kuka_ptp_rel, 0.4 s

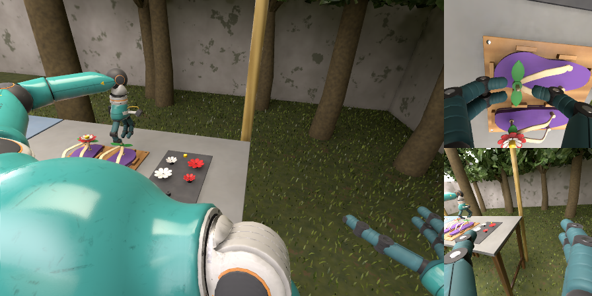R joints 1 30 97 128 129 -88 67, 232 -452 256, 87 48 -7, 48 -88 -8, 126, tips 0 -75 146, 12 74 147, -12 74 147. L joints 100 77 -65 85 -82 97 -136, 546 340 84, -10 -1 -100, -98 -19 10, 33, tips 0 28 130, 12 -22 131, -12 -23 131. Torso joints 382. Base. Camera -135 -252 551, 83 23 -50, 30 -95 6

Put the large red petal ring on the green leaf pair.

R: PTP_REL {A1 0.03, A2 0.07, A3 -0.12, A4 -0.02, A5 -0.11, A6 0.06, A7 0.02}
L: PTP_REL {A1 1.44, A2 2.34, A3 0.02, A4 20.78, A5 -12.81, A6 -13.43, A7 24.89}
L: GRIP(53.4)
L: SET_thumb({thumb_x 0.0, thumb_y 1.7, thumb_z 1.9})
L: SET_index({index_x 0.0, index_y -3.3, index_z 2.0})
L: SET_middle({middle_x 0.0, middle_y -3.3, middle_z 1.5})
